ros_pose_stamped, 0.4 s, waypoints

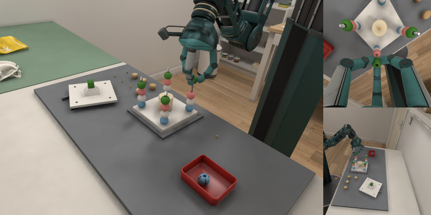R 331 260 150, -1 0 -100, -46 -89 1, 19, tips 0 -18 151, 15 9 151, -15 9 151. Base. Camera 425 835 429, -1 -83 -56, -100 -2 5
pose: {position: {x: 0.3308, y: 0.2600, z: 0.1498}, orientation: {x: 0.971, y: -0.237, z: -0.002, w: 0.002}}
gripper: {position: 0.0190}
thumb: {thumb_x: 0.0000, thumb_y: -0.0181, thumb_z: 0.1512}
index: {index_x: 0.0153, index_y: 0.0088, index_z: 0.1509}
middle: {middle_x: -0.0152, middle_y: 0.0088, middle_z: 0.1512}
base: {forward: 0.0000, left: 0.0000, turn_left: 0.000}

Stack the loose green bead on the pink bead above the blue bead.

pose: {position: {x: 0.3309, y: 0.2601, z: 0.1303}, orientation: {x: 0.971, y: -0.237, z: -0.002, w: 0.002}}
gripper: {position: 0.0041}
thumb: {thumb_x: 0.0000, thumb_y: -0.0049, thumb_z: 0.1445}
index: {index_x: 0.0003, index_y: -0.0022, index_z: 0.1419}
middle: {middle_x: -0.0012, middle_y: -0.0012, middle_z: 0.1422}
base: {forward: 0.0001, left: 0.0000, turn_left: 0.000}
